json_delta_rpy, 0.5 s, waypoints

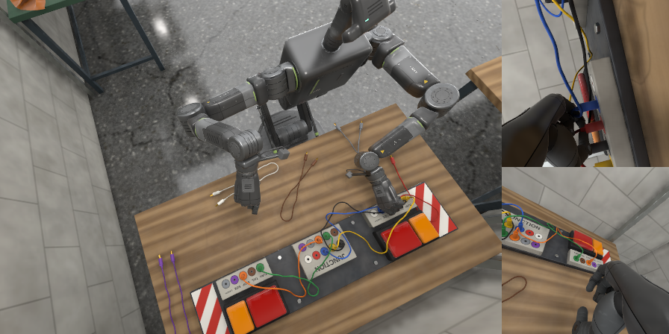R 421 -470 1042, 0 0 -100, 92 -38 0, 15, tips 17 26 107, 17 68 108, 6 43 74, -10 40 66, -22 39 59. L 649 22 899, 60 67 -44, -78 62 -12, 0, tips 16 -42 104, 19 -52 105, 6 -45 62, -11 -42 56, -22 -41 51. Base. Camera 552 -508 1781, -30 9 -95, 40 91 -4

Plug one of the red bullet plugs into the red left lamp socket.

{"right": {"position": {"x": 1.4, "y": -0.2, "z": -0.4}, "rotation": {"roll": 0.0, "pitch": -0.1, "yaw": 0.0}, "thumb": {"thumb_x": 0.1, "thumb_y": -0.7, "thumb_z": 0.1}, "index": {"index_x": -0.1, "index_y": 0.0, "index_z": 0.0}, "middle": {"middle_x": 0.0, "middle_y": 0.0, "middle_z": -0.1}, "ring": {"ring_x": -0.1, "ring_y": 0.0, "ring_z": -0.3}, "little": {"little_x": 0.4, "little_y": -0.1, "little_z": -0.8}}, "left": {"position": {"x": -3.5, "y": -3.7, "z": -6.7}, "rotation": {"roll": 3.5, "pitch": 3.1, "yaw": -0.5}, "thumb": {"thumb_x": 5.9, "thumb_y": -22.5, "thumb_z": -17.2}, "index": {"index_x": 5.6, "index_y": 23.2, "index_z": -17.4}, "middle": {"middle_x": 0.0, "middle_y": 0.2, "middle_z": -0.1}, "ring": {"ring_x": 0.0, "ring_y": -1.0, "ring_z": 0.0}, "little": {"little_x": 0.4, "little_y": 0.0, "little_z": -0.1}}, "base": {"forward": -0.1, "left": 0.0, "turn_left": 0.0}}
